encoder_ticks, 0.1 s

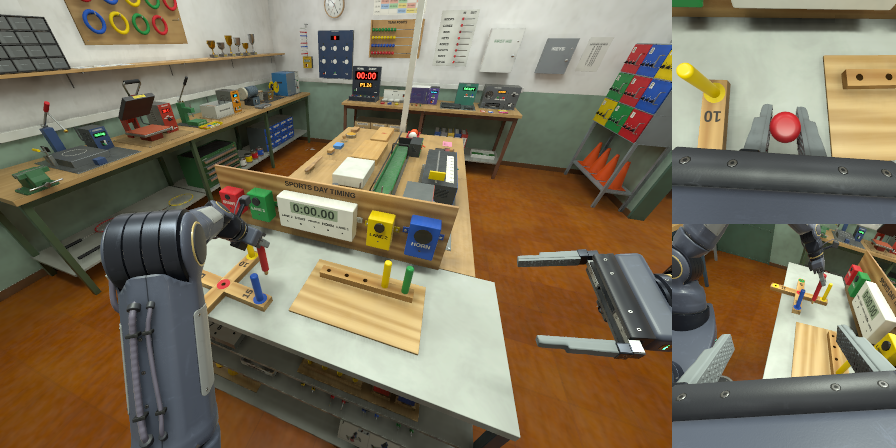R joints -24 -7 -46 98 43 96 58, 344 -228 430, 14 93 -35, 95 -3 30, 110. L joints -6 35 -38 78 42 42 112, 634 366 203, 58 -17 -80, -28 -96 0, 24. Torso joints 564. Base. Camera 59 16 733, 80 15 -59, 18 -98 0
1770,1965,1521,3163,2542,3145,2709,110,1985,2448,1612,2941,2528,2520,3325,24,564,0,0,2048

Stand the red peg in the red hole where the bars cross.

1770,1965,1521,3163,2542,3144,2709,110,2016,2395,1597,3001,2533,2500,3300,0,564,0,0,2048
